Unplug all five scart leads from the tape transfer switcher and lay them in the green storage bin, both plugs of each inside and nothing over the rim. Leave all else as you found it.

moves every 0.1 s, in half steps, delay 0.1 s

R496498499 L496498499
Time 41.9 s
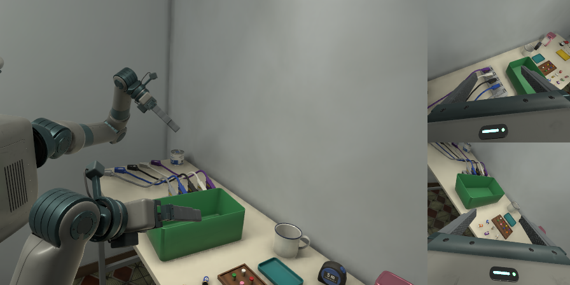C517 R484591391545547576587457476128e429632304 L470578529575566496516476404128e389598577

R498496499 L496494499
R498488499e500490500 L496488499e500490500
R498478499e499480502 L499476497e500478500
R497466497e499468502 L499464497e500466500
R497456497e499458502 L496454499e500456500
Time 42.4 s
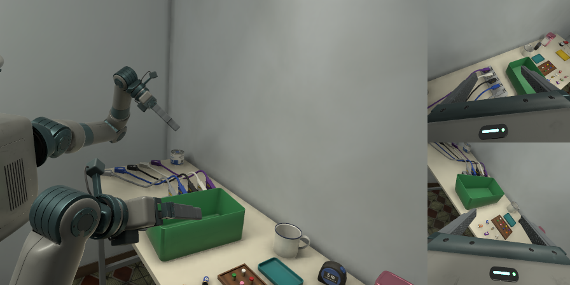C517 R485589391545548576587457476128e429629304 L470575529575566496516476404128e390594577

R496444499e502448501 L496444499e502446501
R498434499e506438500 L496434499e504438501
R498436499e506440500 L498436499e504438501
R499442497e504446501 L498440499e502442501
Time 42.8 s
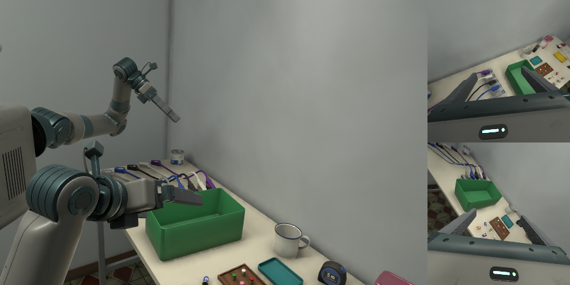C517 R484581391545547576587457476128e429621304 L470567529575566496516476404128e390587578

R496448499e500450500 L499446497e500448500
R496446499e500450500 L497446497e500448500
R496446499e500448500 L496446499e500448500
R497444497e502448501 L496444499e500446500
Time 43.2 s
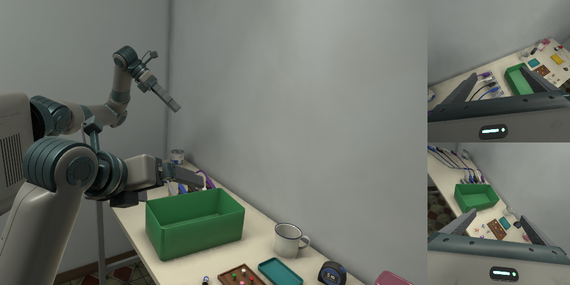C517 R485571391545548576587457476128e429612304 L470557529575566496516476404128e390577578

R497448497e500450500 L496446499e500448500
R496450499e499454502 L497450497e500452500
R498450499e499452502 L497448497e500450500
R498446499e499450502 L496446499e500448500
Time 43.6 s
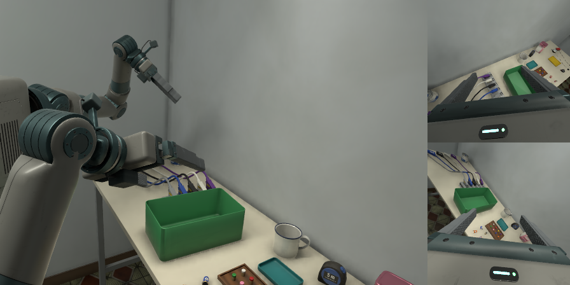C517 R484561391545548576587457476128e430600304 L470547529575566496516476404128e390566578

R499444497e500446500 L496444499e500446500
R496444499e500448500 L496444499e500446500
R496446499e500450500 L497446497e500448500
R496448499e499450502 L499446497e500448500
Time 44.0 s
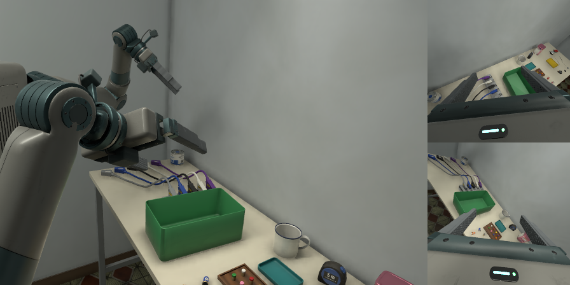C517 R485551391545548576587457476128e430591304 L470538529575566496516476404128e390557578

R497448497e499450502 L498446499e498448499
R497448497e499450502 L496446499e498448499
R496446499e500450500 L496446499e500448500
R496446499e500448500 L497446497e500448500
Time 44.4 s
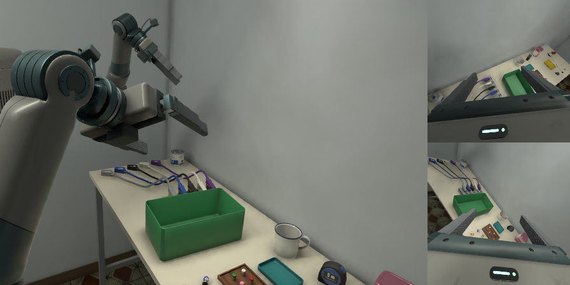C517 R485542391545548576587457476128e429582304 L470528529575566496516476404128e390547578

R498448499e500450500 L497448497e500448500
R499454497e497454501 L496452499e498454499
R497462497e493464502 L496462499e496464499
R497472497e493474502 L496472499e497474501
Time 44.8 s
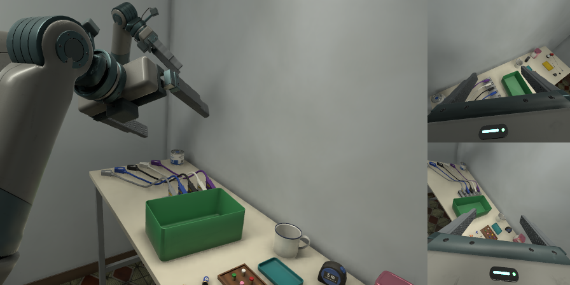C517 R485534391545548576587457476128e429574304 L470520529575566496516476404128e390539577

hold
hold
hold
hold
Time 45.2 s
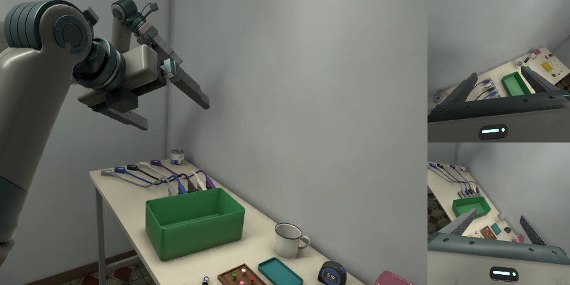C517 R485532391545548576587457475128e428572304 L470518529575566496516476404128e389538577

hold
hold
R492492477
R487488452
R484482416
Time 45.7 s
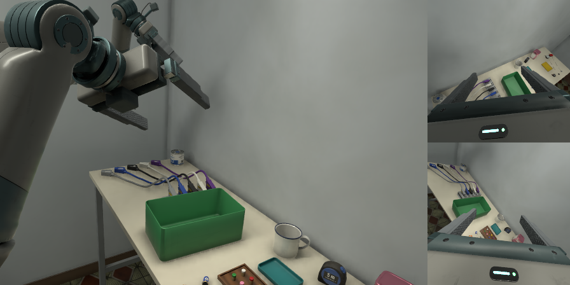C517 R484531389545548576587457476128e427571302 L470518529575566496516476404128e390538577

R478478392
R475474378e452484430
R474472374e451484433
R474472374
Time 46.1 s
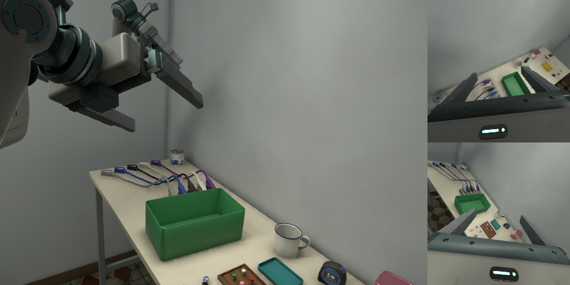C517 R481527371545547576587457475128e419569289 L470518529575566496516476404128e390538577

R476472375
R475474378 L498498499
R476474385
R481480407
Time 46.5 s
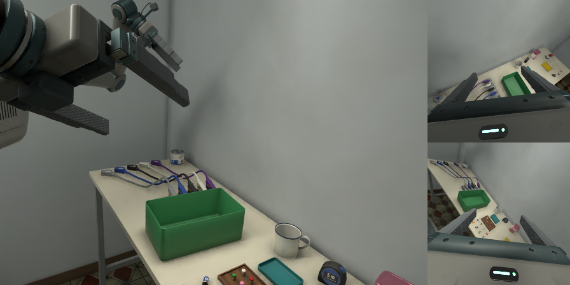C517 R477523349545547576587457475128e409565278 L470518529575566496516476404128e389538577

R486484432e479488477
R491492462
hold
R497498497
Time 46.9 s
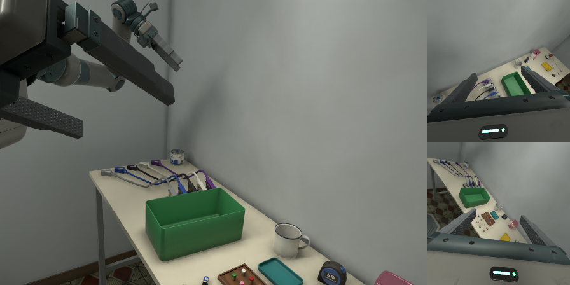C517 R475521338545547576587457476128e406563275 L470518529575566496516476404128e390538577

hold
hold
hold
hold
R496498499
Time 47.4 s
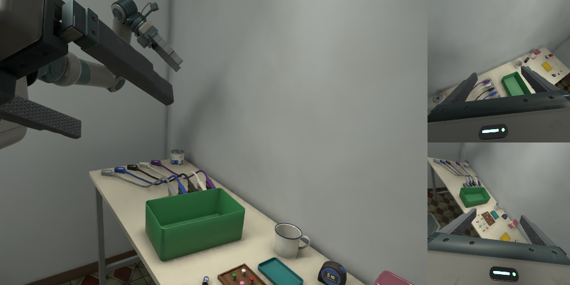C517 R475521337545547576587457475128e406563275 L470518529575566496516476404128e390538577

R494496498
hold
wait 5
L499500497
L501502498
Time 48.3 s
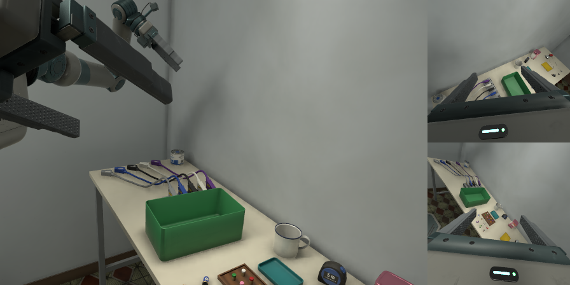C517 R474520337545547576587457476128e406563275 L470518529575566496516476404128e390538577

L503506497499498502500
L505508498
L506510496497496501500e507504498
L509512495497496501500e512506496
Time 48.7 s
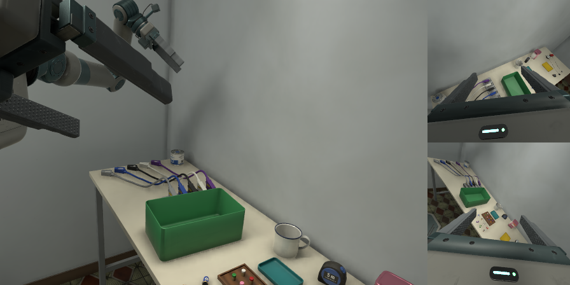C517 R474520337545547576587457475128e406563275 L471519529574567496517476404128e390538577

L510514495497496503500e515502495
L513516494499496504500e512500498
L514520492499496504500e512502498
L514522492499496504500e512504498
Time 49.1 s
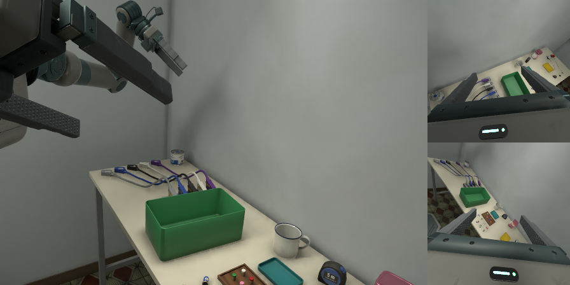C517 R474520337545548576587457475128e406563275 L474523528573568497520475405128e392539577

L516524491496496505500e514506497
L516524491496494505500e514502497
L519526490496494505500e514502497
L520530488499494504500e517500494
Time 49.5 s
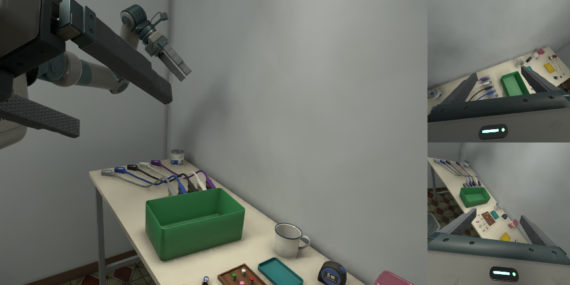C517 R474520337545548576587457475128e406563275 L477527526571571498524473407128e394539576

L520532488498494506500e517504496
L520534487498494506500e519504495
L520536487498492506500e519506497
L521538485498492506500e521504495
